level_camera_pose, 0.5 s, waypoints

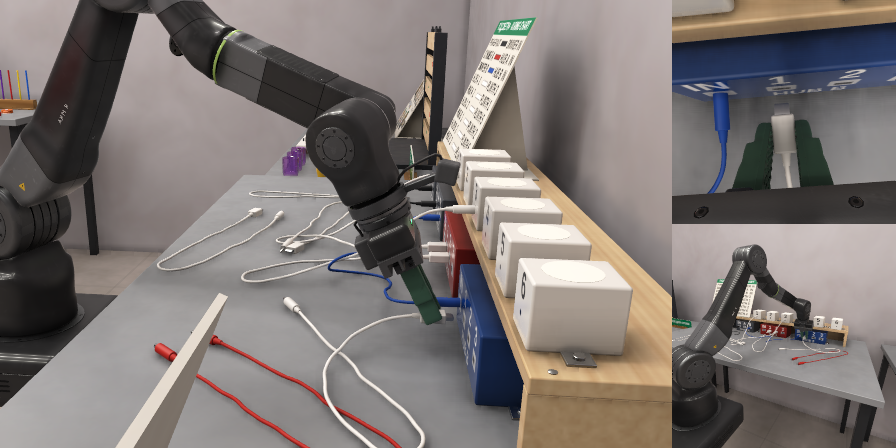R 116 314 714, 45 89 -5, -9 -1 -100, 17. Base. Camera 362, 0 28 96, 100 -1 0
R529579429545589495491499400017 B500500500

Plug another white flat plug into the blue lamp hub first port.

R533579428546589495490500400010
